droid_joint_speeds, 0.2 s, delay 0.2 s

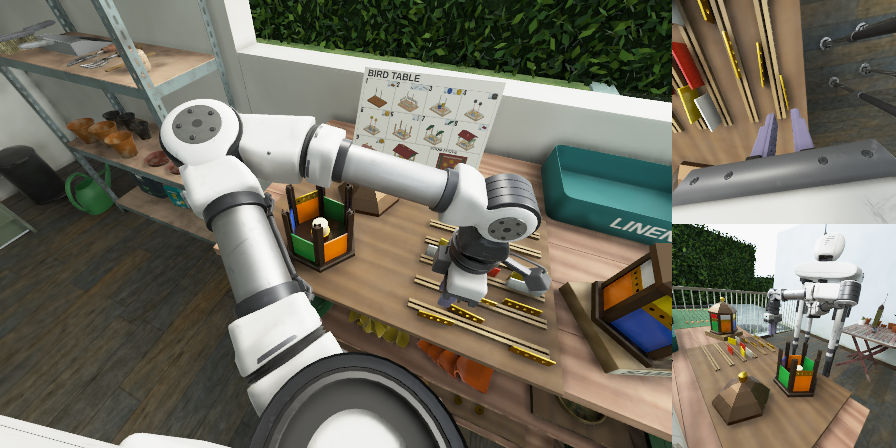R joints -45 109 81 140 71 81 4, 506 -143 125, 0 0 -100, -99 15 0, 20. Torso joints 639. Base. Camera 247 14 577, 65 12 -75, 18 -98 0

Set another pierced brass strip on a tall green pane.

[0.04, -0.05, 0.19, 0.02, 0.18, -0.08, -0.04, 0.82, 0.000, 0.000, 0.000, 0.00]
